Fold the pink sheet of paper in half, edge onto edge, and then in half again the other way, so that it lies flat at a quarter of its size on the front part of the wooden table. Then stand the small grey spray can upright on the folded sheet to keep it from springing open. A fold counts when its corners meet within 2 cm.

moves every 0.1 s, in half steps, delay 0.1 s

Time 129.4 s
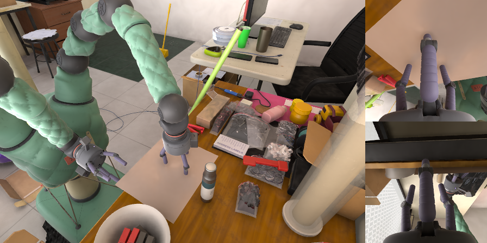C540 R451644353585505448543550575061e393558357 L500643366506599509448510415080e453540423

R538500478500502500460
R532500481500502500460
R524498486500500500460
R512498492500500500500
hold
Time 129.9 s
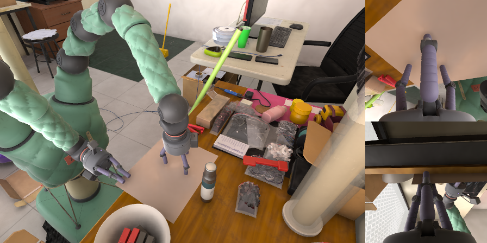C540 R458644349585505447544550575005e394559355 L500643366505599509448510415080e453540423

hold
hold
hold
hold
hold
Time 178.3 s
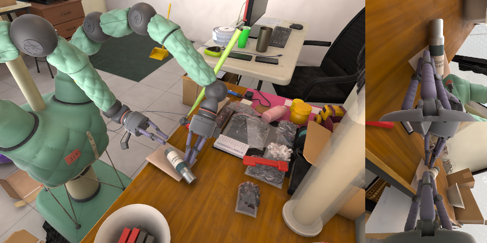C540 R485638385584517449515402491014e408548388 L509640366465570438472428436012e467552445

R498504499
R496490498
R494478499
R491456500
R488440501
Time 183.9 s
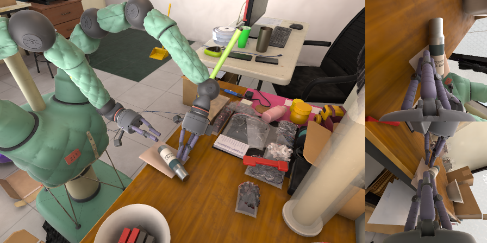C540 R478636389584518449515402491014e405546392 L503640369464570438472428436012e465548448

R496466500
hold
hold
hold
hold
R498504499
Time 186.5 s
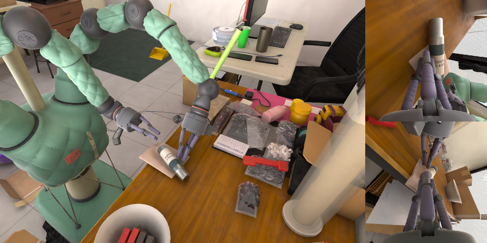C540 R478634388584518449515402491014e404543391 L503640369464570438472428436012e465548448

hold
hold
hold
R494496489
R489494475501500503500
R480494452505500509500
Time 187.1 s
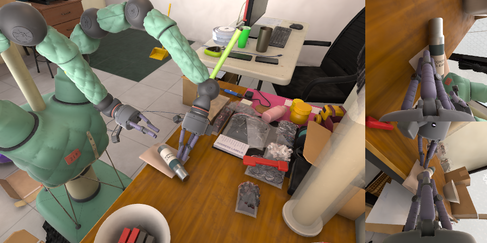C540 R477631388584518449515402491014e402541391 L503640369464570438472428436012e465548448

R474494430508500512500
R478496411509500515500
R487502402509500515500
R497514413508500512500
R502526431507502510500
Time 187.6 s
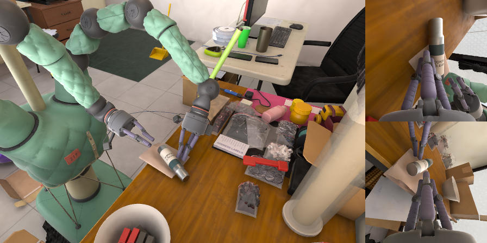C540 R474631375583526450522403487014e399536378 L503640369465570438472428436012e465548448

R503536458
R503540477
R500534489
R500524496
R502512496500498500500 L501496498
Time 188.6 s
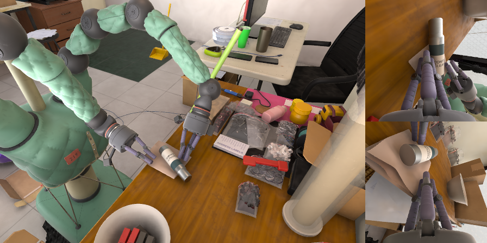C540 R477640365582531452527405485013e402541369 L505640369465570437473428436012e465549448

R524498485500494500500 L522498490
R517496490 L517496492501496498500
R510486493 L510494498
R503472497 L507490503
R501448498 L508480512
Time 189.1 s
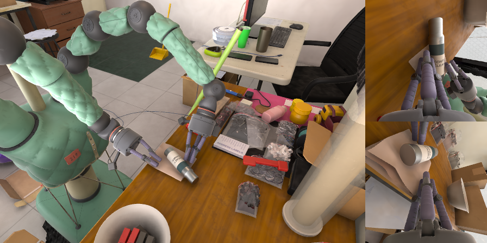C540 R481640362583531454527405486013e403541365 L509640367467570436475429435012e467551446

R503426499504496502508 L512468523
R523422497517484510500 L521448542506500496500
R541432496534470517514 L530432561512500492500
R552454497543456521500 L538422572517500490500
R546474501548446521514 L538420576520500489500
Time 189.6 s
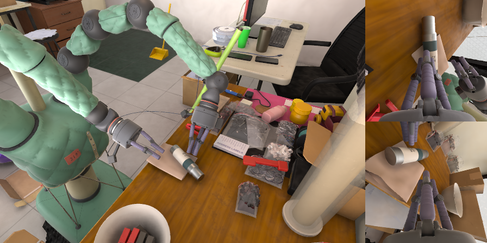C540 R485628362585537462532407481023e394531362 L512634372469572438474430433012e466547449

R542490499546448529500 L537422573520500489500
R540498498545454542511 L538424572520500489500
R532502492534468546500 L530438557
R521502492522480540500 L518458539511500496500
R510502491513490530500e520498485 L506478520505500498500
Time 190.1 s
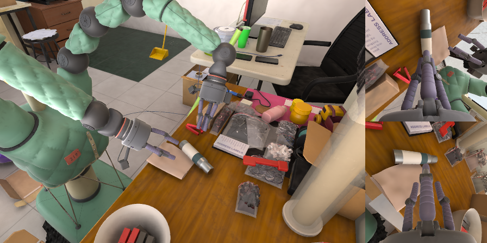C540 R495626363580560503558424469047e386526349 L520619387474581447469441425012e462539455

R509498495508494521500e525492487 L502488510
R507496499509496519500e532484486 L502490505
R508496501507496518500e534484487 L500492504503500499500
R506498501507498518500e531490490 L500492504
R504500500505498518500 L500490504
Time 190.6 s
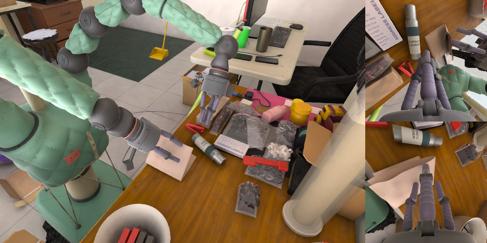C540 R497626361568572512571438467047e390524346 L522617390475582449469443424012e461539456

R504500500505498518509 L500490504
R508500501506496531500
R511500500508496552517
R510500498500500568500 L497496501
R504500495488508576524
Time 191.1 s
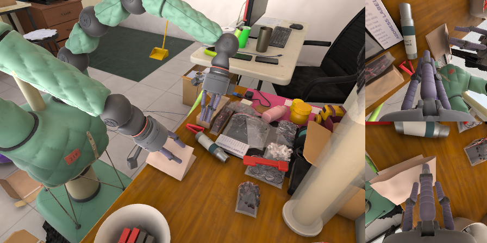C540 R499627362554583517582453466047e395524346 L522616390475583450469444423012e461538456

R496498494478512575500
R491496491475514572500
R490496493480514561503
R491496496491510546500
R492496499496506529500
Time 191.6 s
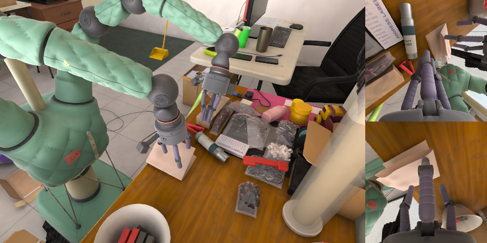C540 R499627361509599506593493463074e411535355 L522616391475583450469444423012e461538456

hold
hold
R496498500
hold
hold
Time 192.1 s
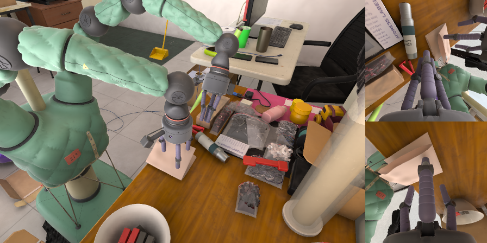C540 R498627361497600504592504461074e416540357 L522616390475583450469444423012e461538456

hold
R495490496 L496500498503504497503
R494482493 L497504497510508493514
R489464484 L496512494518518488500
R483450475 L496518489526526485526
R470438460 L495526487535534480500
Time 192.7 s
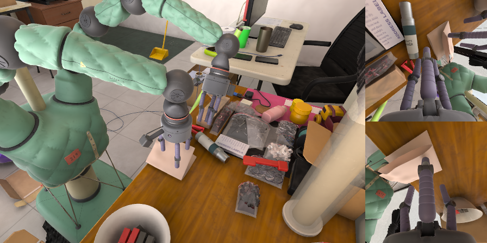C540 R498625360497600504592504461074e415539356 L522617390475585454465448422026e461538454

R454436445 L495530487541538477517
R435442425 L496532485544542476500
R418450409502500501500 L496532485544542474520
R410460403 L498532486544542474500
R412466408 L499532488544542476511
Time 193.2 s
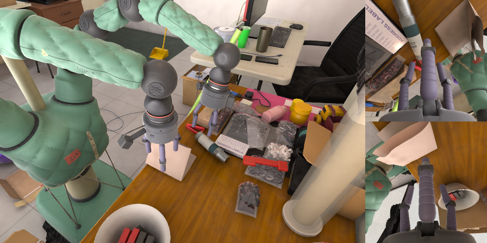C540 R488614347497600504592504461074e406531350 L522624387481597487437478426067e462541443

R428472426 L498538490536534479500
R448480449 L497544492526524485500
R469488471 L498554495515514491500
L497558497
L496558498
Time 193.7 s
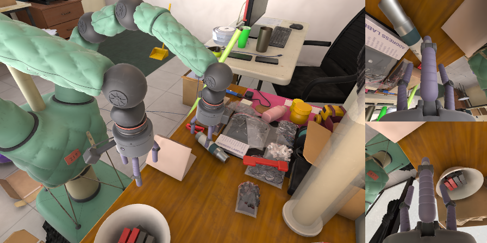C540 R476610335497600505592504461074e394525343 L521633386492599510422500437072e461544433

L493550495
L488534488
L482518481
L480504476
L481498474
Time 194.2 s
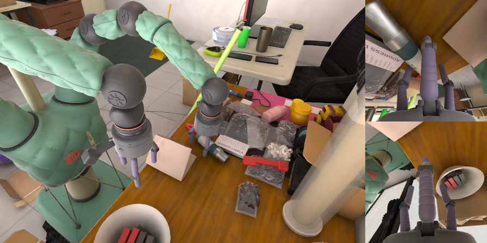C540 R476610334497600504592505461074e394525343 L520641384492599510422500437072e463548431

L491496472
L500496470
L509496469
R498496499 L513498471
L512498477
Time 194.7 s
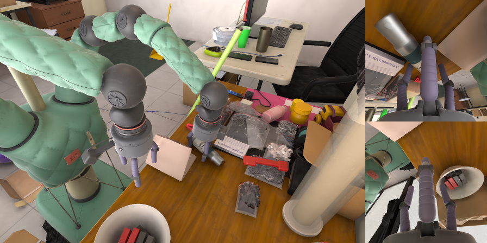C540 R476610334497600504592505461074e394525343 L519641378492599510422500437072e463550428

L509496484
L506496492
hold
hold
hold
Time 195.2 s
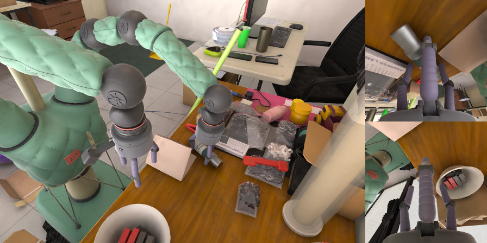C540 R476610334497600504592505461074e394525343 L521641375492599510422500437072e464553425

hold
L496498500500500500471
L495498498
hold
L496496498
L497486501
L497474501
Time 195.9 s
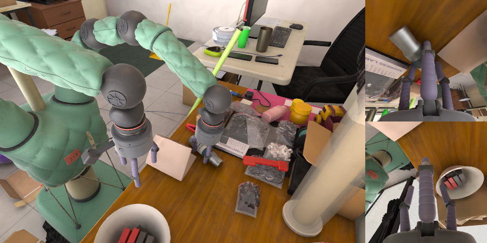C540 R476610334497600504592505461074e394525343 L521641375492599510422500437051e463553424

L497448501
L497424501499500497500
L500400500496500494490
L498388499491500491500
L497386497475500487500
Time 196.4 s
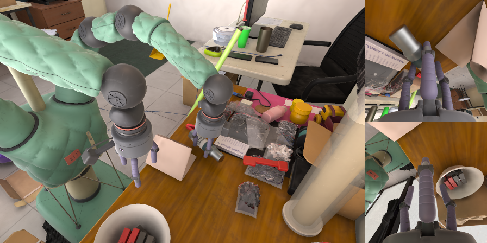C540 R476610334497600504592505461074e394525343 L521632375493599509422501437050e462548426

L496394494457498483500
L492414492439498484500
L490432489430498486500
L486446487428498485500
L482452486430496480500
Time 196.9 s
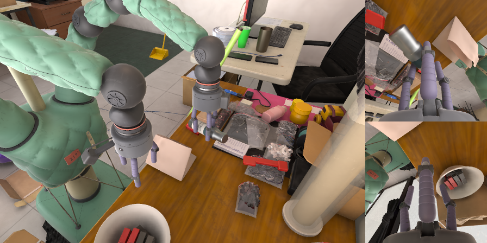C540 R476610334497600504592505461074e394525343 L520614373503598482422491438050e453532440

L479456484435490469500
L472456483442484459500
L468460484450480456500
L465464485457480459500
L464470486463482464500
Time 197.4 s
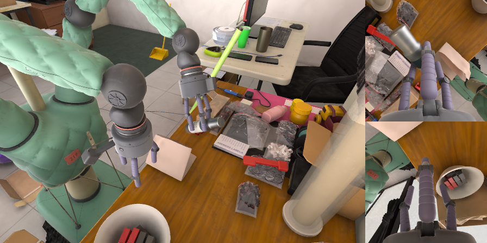C540 R476610334497600504592505461074e394525343 L516605370524579444423481440050e441522457

L469478491470484469500
L475482493477486472500
L476486494482488477500
L476486494483488479500
L474488490484486477500
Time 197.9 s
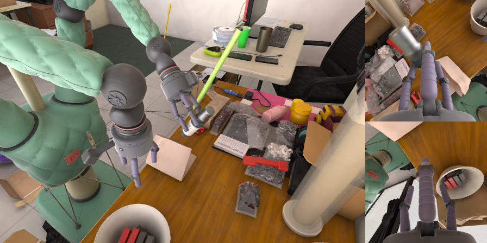C540 R476610334497600504592505461074e394525343 L511601367546559433425484435050e428524463

L465488489486476472500
L458490486489464467500e419584501
L448490484491452461500e439558490
L443488481493446457500e468532473
L435486480490448454500e490512458
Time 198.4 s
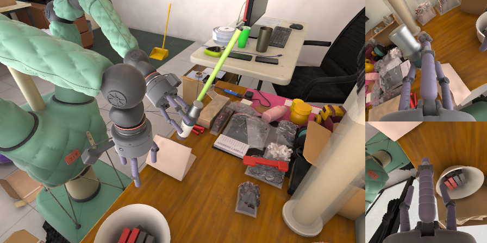C540 R476610334497600504592505461074e394525343 L505599365567543439436492424050e412540464

L430484480487456455500e502508446
L436486482487470461500e506508448
L449486486488482468500e505508459
L469490491
hold
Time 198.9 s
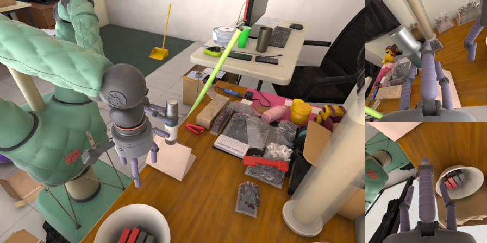C540 R476610334497600504592505461074e394525343 L493597361589517459458500409050e411542456

L494494499498500495500
hold
hold
hold
L497506501
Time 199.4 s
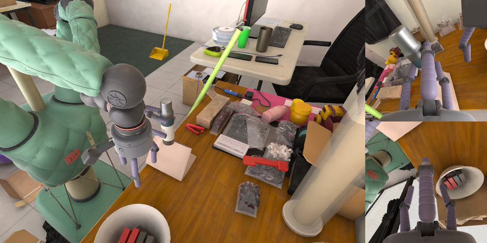C540 R476610334497600504592505461074e394525343 L491597361591512459459501409050e411542455

L496516500e510500487
L494538499e523494473
L493554501e533496460
L498566510e541496457
L506568522e543502462
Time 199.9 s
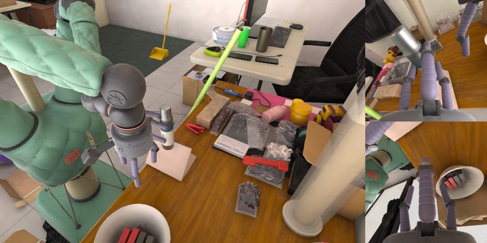C540 R476610334497600504592505461074e394525343 L491602361590512459459501409050e413542452

L512566532e547502468
L516562538e545506476
L515562535e545510478
L513558530e538522479
L510554522e532524481
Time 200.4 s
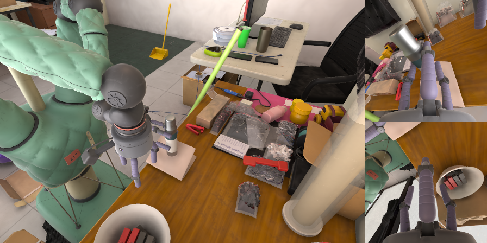C540 R476610334497600504592505461074e394525343 L493616366590512459459501409050e421542446

L506546516
L502538510
L501528507e521516483
L498518504e517508486
L499510502e518504484
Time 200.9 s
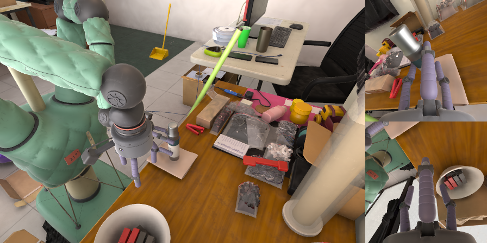C540 R476610334497600504592505461074e394525343 L495625369591512459459500409050e426546443

Le515502487
hold
hold
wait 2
L499500502
hold
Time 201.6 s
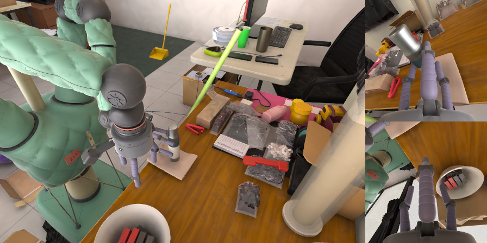C540 R476610334497600504592505461074e394525343 L495626369591512459459501409050e429546442

hold
L497498501500500500510
L497498501500500500508
hold
hold
hold
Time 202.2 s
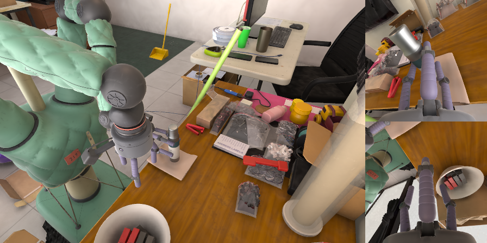C540 R476610334497600504592505461074e394525343 L495627369591512459459500409053e429546441

hold
hold
hold
hold
hold
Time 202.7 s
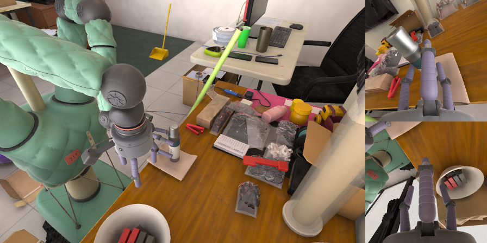C540 R476610334497600504592505461074e394525343 L495627369591512459459501409058e429546441

L498496499500500500509
hold
hold
hold
L499498502
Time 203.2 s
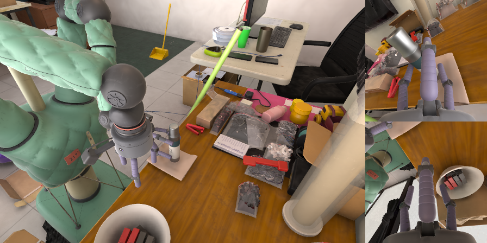C540 R476610334497600504592505461074e394525343 L495627369591512459459501409067e429546441

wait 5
L497496501500500500513
L495496502
L489494504
L483494508
L470490513
L456486520
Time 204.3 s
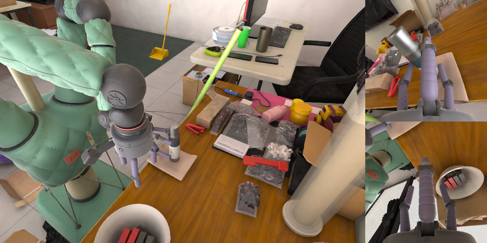C540 R476610334497600504592505461074e394525343 L494627369590512459459501409073e428546442

L440478528
L426470535
L419462539
L419458539
L433464532
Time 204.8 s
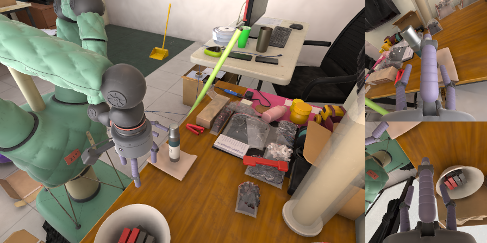C540 R476610334497600505592505461074e394525343 L483623375590513459459501409080e422541446

L451472522
L472482514
hold
hold
hold
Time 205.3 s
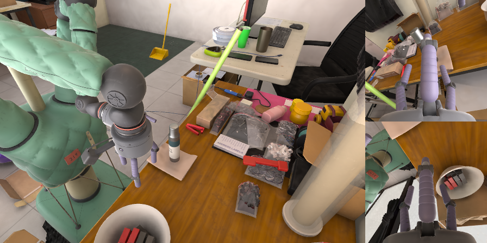C540 R476610334497600504592505461074e394525343 L474618379590512459459501409080e417537450

hold
hold
hold
hold
hold
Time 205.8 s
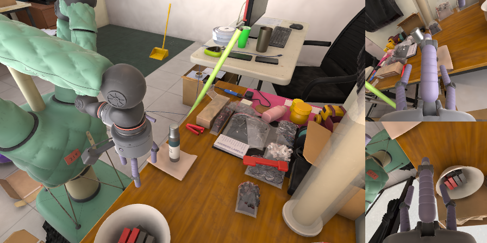C540 R476610334497600504592505461074e394525343 L473618379591512459459501409080e416536450

hold
hold
hold
hold
hold
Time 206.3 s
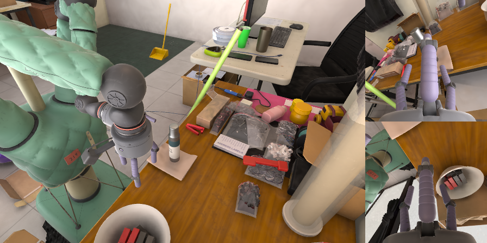C540 R476610334497600504592505461074e394525343 L473618379591512459459501409080e416536450

done
